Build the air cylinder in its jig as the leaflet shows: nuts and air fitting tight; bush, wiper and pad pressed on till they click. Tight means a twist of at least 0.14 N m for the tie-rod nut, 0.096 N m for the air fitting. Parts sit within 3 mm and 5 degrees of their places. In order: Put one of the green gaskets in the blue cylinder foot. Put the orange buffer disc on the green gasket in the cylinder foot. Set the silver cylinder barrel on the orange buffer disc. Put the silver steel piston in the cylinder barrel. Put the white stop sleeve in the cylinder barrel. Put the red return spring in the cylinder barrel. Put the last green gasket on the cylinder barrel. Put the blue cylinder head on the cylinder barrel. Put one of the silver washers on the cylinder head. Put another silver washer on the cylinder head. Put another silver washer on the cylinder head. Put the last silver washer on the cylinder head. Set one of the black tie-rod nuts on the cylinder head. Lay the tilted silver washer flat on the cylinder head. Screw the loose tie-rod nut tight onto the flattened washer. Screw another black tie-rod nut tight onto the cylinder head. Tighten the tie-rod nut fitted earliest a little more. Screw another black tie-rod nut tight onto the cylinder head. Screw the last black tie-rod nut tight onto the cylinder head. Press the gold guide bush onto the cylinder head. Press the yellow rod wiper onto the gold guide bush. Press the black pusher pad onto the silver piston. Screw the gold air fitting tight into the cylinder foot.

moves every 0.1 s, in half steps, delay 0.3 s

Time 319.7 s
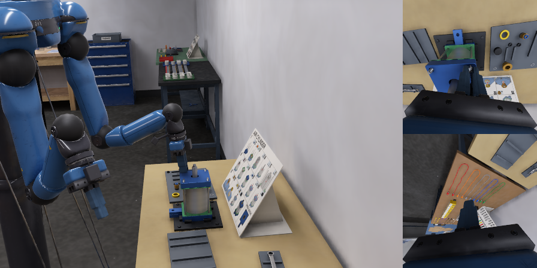C519 R433632480536586463572500569000e375640541 L476669629514599497518500598008e396639653

hold
L500500504
hold
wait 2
L499500503
hold
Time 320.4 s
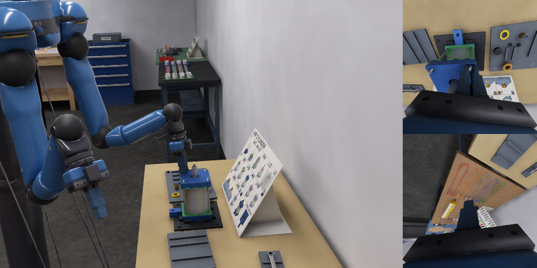C519 R433632480536586463572500569000e375640541 L476669629514599497518500598008e396639653

hold
hold
L500500500
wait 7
L500500500500500500514
hold
hold
hold
hold
hold
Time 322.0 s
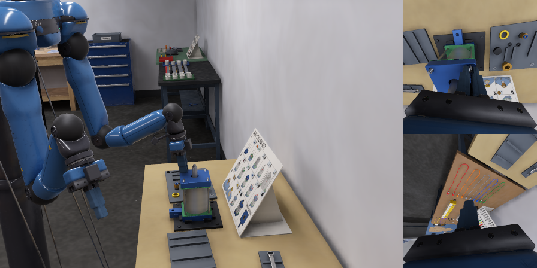C519 R433631480536586463572500569000e375640541 L476669629514599498518500598008e396639653

L500498500
L500482500499500498500
L501462502498500494500
L501452502497500492500
L500452500497500492500
